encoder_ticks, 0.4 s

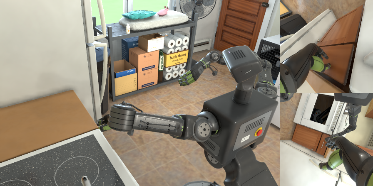R joints 96 55 -83 110 -47 48 63, 457 -61 229, 63 59 -52, -73 68 -12, 70, tips 15 4 124, 21 89 125, 4 89 126, -13 90 122, -27 92 108. L joints -33 116 9 119 42 -63 -9, 435 520 88, 18 94 -30, -62 35 70, 7, tips 13 -30 125, 16 -61 125, 7 -44 75, -10 -41 66, -21 -39 60. Torso joints 252. Camera -461 793 908, 72 -44 -54, -51 -86 1
3140,2673,1100,3302,1516,2594,2765,70,15,4,124,21,89,125,4,89,126,-13,90,122,-27,92,108,1672,3363,2152,3399,2525,1327,1944,7,13,-30,125,16,-61,125,7,-44,75,-10,-41,66,-21,-39,60,252

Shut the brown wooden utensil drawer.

3141,2670,1099,3301,1514,2594,2767,70,15,4,124,21,89,125,4,89,126,-12,90,122,-27,91,108,1712,3330,2112,3369,2519,1358,1898,9,14,-28,125,15,-61,125,7,-44,75,-10,-41,66,-21,-39,59,252
